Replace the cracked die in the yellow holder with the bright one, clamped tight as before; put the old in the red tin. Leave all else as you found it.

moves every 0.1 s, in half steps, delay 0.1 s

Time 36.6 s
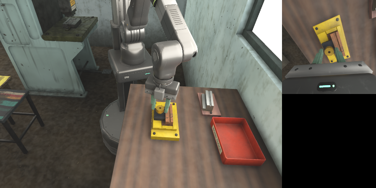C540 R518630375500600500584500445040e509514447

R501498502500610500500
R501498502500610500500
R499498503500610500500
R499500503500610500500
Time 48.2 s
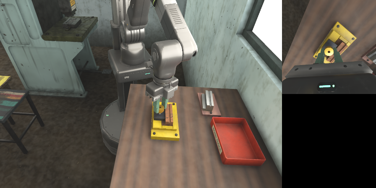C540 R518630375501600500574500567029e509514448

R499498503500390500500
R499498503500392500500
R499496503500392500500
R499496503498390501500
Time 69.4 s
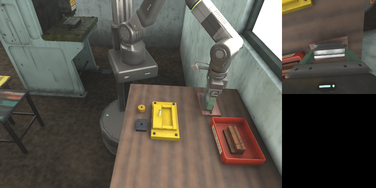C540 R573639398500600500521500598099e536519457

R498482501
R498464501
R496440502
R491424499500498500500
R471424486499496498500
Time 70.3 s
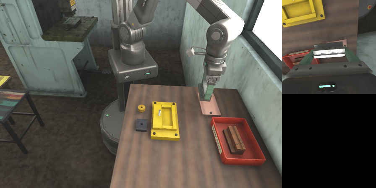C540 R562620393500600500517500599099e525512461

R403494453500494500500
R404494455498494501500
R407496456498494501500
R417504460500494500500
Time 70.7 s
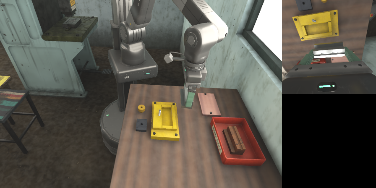C540 R542620382501600500512500599099e516511456

R430516466501496502500
R457530479
R482540492500498500500
R496534502
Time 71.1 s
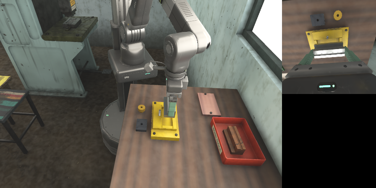C540 R527625375500600501509499600099e512514450

R499522503
R501508502
R501502502
hold
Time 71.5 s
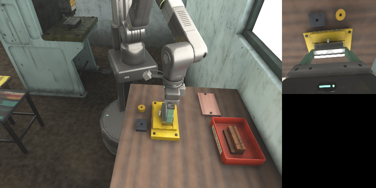C540 R526631375500600501509499600099e513516447

hold
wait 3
R501496502
hold
R501494502
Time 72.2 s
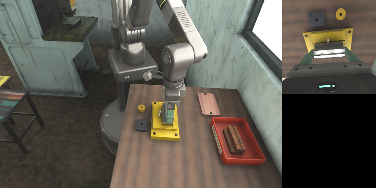C540 R526632375500600501509499600099e513516446

hold
hold
R498506501
R498518501
R499520503
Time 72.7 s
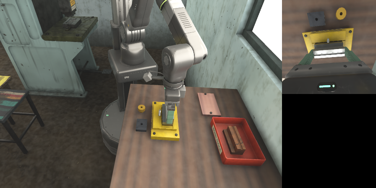C540 R526634374500600501509499600099e513517445

R501512502
R499506503
hold
R499498503
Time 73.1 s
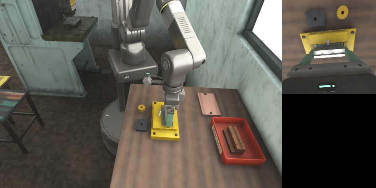C540 R526637375500600500509500600099e514518444

hold
R501498502500500500500
hold
R501502502500500500512
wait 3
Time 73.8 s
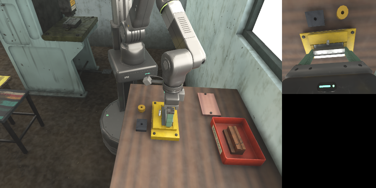C540 R527637375500600500509500600110e514518444

R498496501
R498484501
R496468502500500500464
R489452500
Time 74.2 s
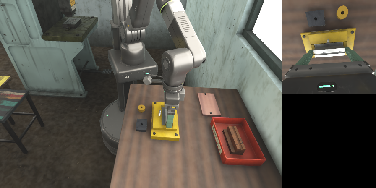C540 R526634374500600500509500600110e513517445

R474444495
R446456490
R422476482
R412498480
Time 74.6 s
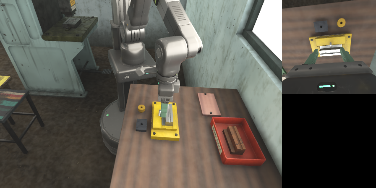C540 R518625373500600500509500600074e509514448

R417512482
R436528487
R459540491
R481538497
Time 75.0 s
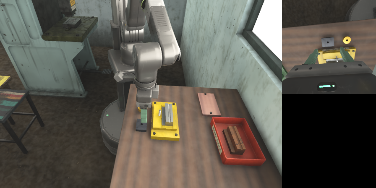C540 R502630369500600501509499600074e502515444

R494528500
R499516503
R501508502
R501502502
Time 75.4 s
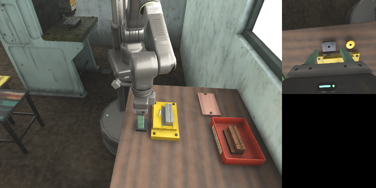C540 R501635368500600500509500600074e502518440

hold
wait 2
R499514503
R499530503
R499538503
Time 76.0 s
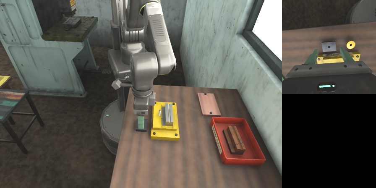C540 R501637368500600500509500600074e502519439

R501536502
R499526503
R501512502
R499504503
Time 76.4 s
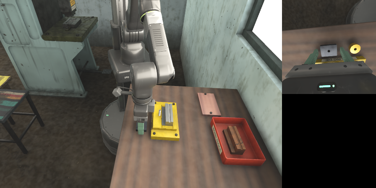C540 R500644368500600500509500600074e503522435

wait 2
R501498502500500500460
R501498502500500500460
R501498502500500500460
hold
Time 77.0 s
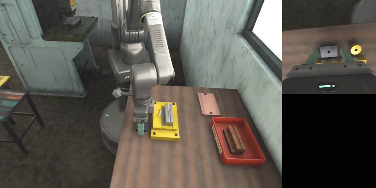C540 R500645368500600501509499600074e503522435

R501498502500500500460
R501498502500500500490
R501498502500500500490
R499498503500500500490
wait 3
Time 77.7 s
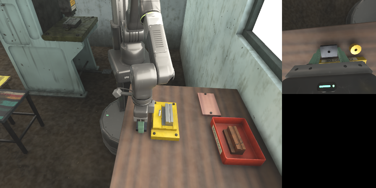C540 R500645369500600501509499600055e503522435

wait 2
R500484500
R500464500
R501440502
R503424503
R514420507
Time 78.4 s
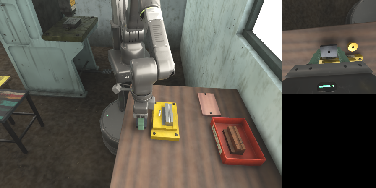C540 R500636368500600501509499600055e502517441

R529428514
R555452523
R570478530
R565502527
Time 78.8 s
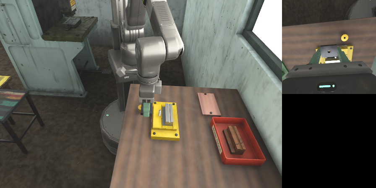C540 R507624371500600500509500600055e503513447

R547516520
R524520512
R509516505
R499510503
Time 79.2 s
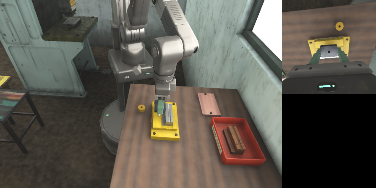C540 R518627375500600501509499600055e508513449

R499506503
hold
hold
hold
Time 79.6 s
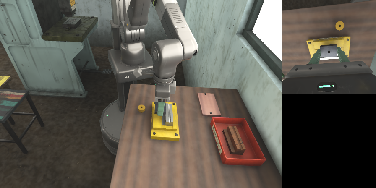C540 R518629375500600501509499600055e509514448

R498500501
R498502501
R498502501
R499502503
R501504502
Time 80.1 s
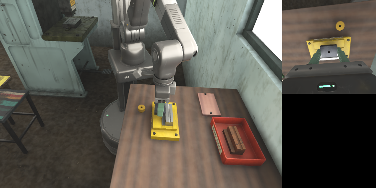C540 R518629375500600501509499600055e509514448

R501504502
hold
hold
hold
R498510501
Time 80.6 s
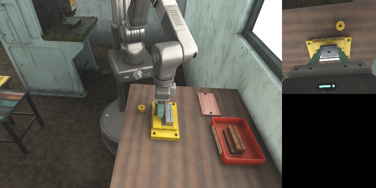C540 R518631375500600501509499600055e509514447

R498520501
R499522503
R499518503
R499514503
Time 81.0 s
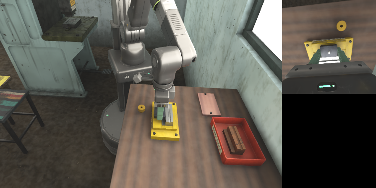C540 R518635375500600501509499600055e510516445

R500508500
R501504502
hold
R499498503
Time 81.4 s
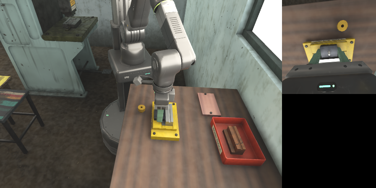C540 R518637375500600501509499600055e510517444

hold
hold
R499500503500500500519
hold
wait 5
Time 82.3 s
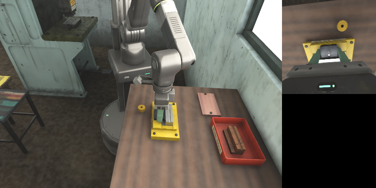C540 R518637375500600501509499600067e510517444

hold
R500490500
R500476500
R499462503498496501476
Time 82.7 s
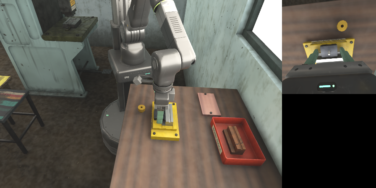C540 R518635375500600501509499600074e510516445

R495450504498490501500
R487452512500482500500
R475466519500472500500
R467482526500466500500
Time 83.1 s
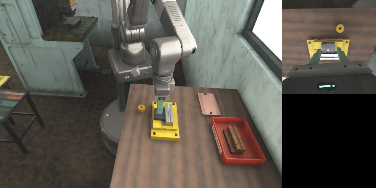C540 R516627377500600500498500600050e508513450

R461490531500466500500
R458496534500466500500
R458502534500466500500
R463506530500466500500
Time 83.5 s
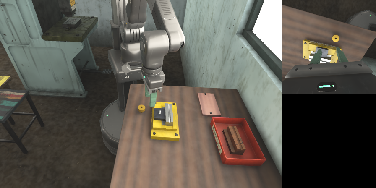C540 R507625383500600500472500596050e503509455

R469512524500466500500
R476516521500466500500
R484520513500466500500
R490522508500470500500
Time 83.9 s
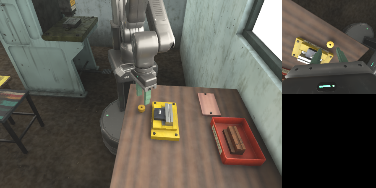C540 R501629388500600500445500584050e500508457

R497522503500478500500
R500516504500488500500
R501508502
R501504502500498500500
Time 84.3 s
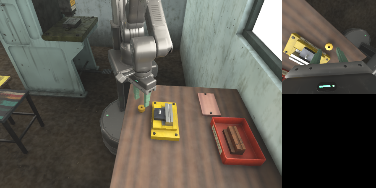C540 R501633389500600500436500577050e501509454

hold
hold
hold
R498514501
R498528501500498500500
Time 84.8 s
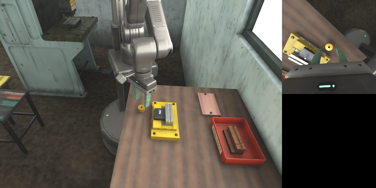C540 R501633388500600500436500577050e501509454

R501538502
R501536502
R499526503
R499512503
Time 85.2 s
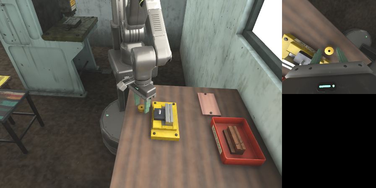C540 R501641388500600500435500576050e502512449

R499504503
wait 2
R501498502500500500460
R501498502500500500460
R501500502500500500460
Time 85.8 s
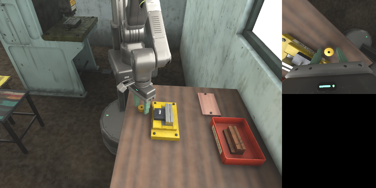C540 R501642389500600500435500576050e502513448

hold
R500498500498500501460
R498498501498500501471
R499498503500500500500
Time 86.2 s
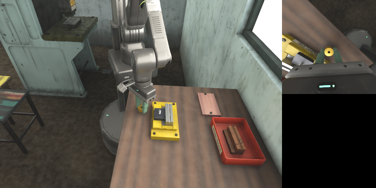C540 R501643388500600500435500576029e502513448

hold
hold
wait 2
R501482502
R501462502500498500500
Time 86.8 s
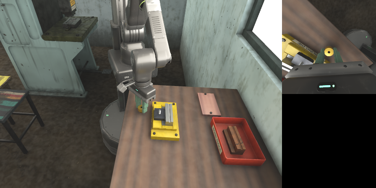C540 R500642389500600500435500576029e502513448

R501442502500490500500
R506428498500480500500
R518422486500474500500
R533430476500470500500
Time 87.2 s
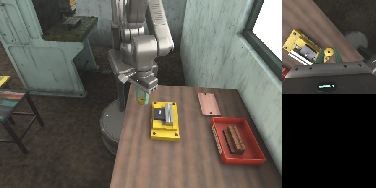C540 R502629388500600500428500569029e501508455

R553454461500468500500
R565482454500468500500
R560504456500468500500
R545516469499468498500
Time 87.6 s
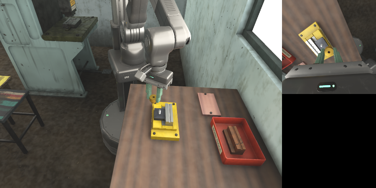C540 R515622378500600501412499547029e506510453

R524518484499474498500
R507516495499484498500
R500512500500492500500
R499506503
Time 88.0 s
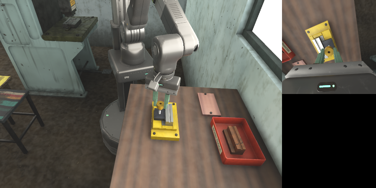C540 R518626375500600501406500534029e508513450

hold
R499498503
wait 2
R498502501
R500504500
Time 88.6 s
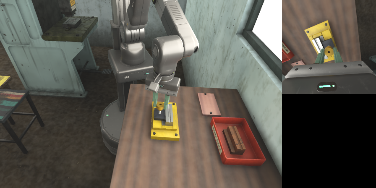C540 R518626375500600501406500534029e508513449

R501504502
R499502503
R499504503
R499504503
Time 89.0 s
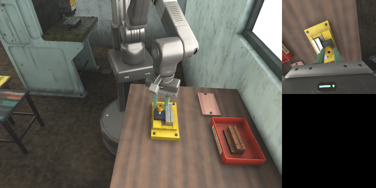C540 R518627375500600501406500534029e508513449

R501502502
hold
hold
hold
R499506503
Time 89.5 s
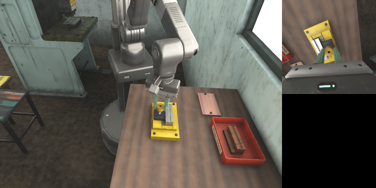C540 R518628375500600501406500534029e508514448

R499512503
R498510501
R498506501
hold
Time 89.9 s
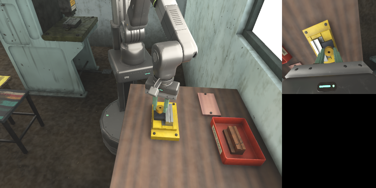C540 R518630375500600501406500534029e509514447

hold
R501500502498526501500
R501500502498556501500
R501500502500580500500
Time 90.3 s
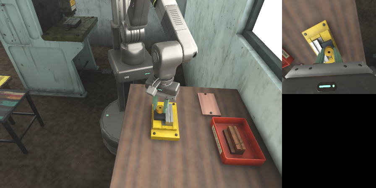C540 R518630375500600500412500547029e509514447

R499500503500598500500
R499500503500604500500
R499500503500604500500
R499500503500606500500
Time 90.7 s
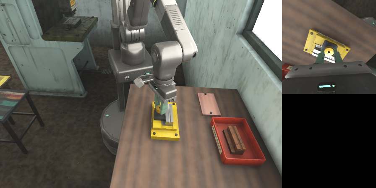C540 R518630375500600500474500597029e509514447

R499500503500606500500
R499500503500606500500
R499500503500604500500
R499500503500604500500
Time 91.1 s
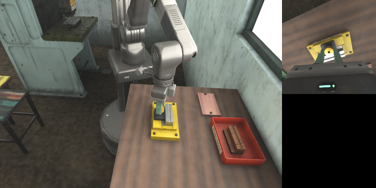C540 R518630375500600500551500586029e509514448

R499500503500606500500
R499500503500606500500
R499500503500606500500
R499500503502606499500
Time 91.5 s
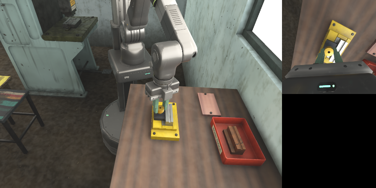C540 R518630375500600500595500533029e509514448

R499500503502604499500
R499500503500604500500
R501500502502606499500
R501500502502606499500
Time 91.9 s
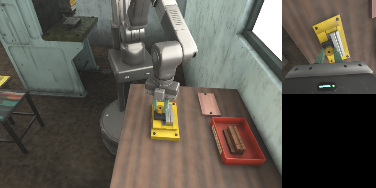C540 R518630375500600500589500455029e509514448

R501500502500606500500
R499500503500606500500
R499500503500604500500
R501500502500604500500
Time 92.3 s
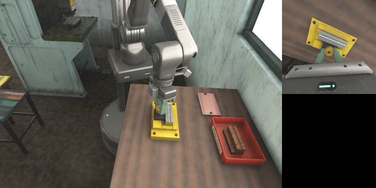C540 R518631375500600500530500405029e509514447

R501500502500606500500
R501500502500606500500
R501500502500602500500
R501500502500588500500
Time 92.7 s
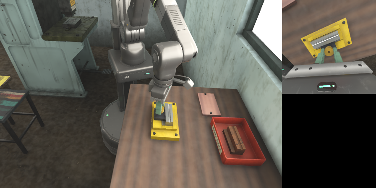C540 R518631375500600500453500412029e509514447

R501500502500568500500
R501500502500538500500
hold
hold
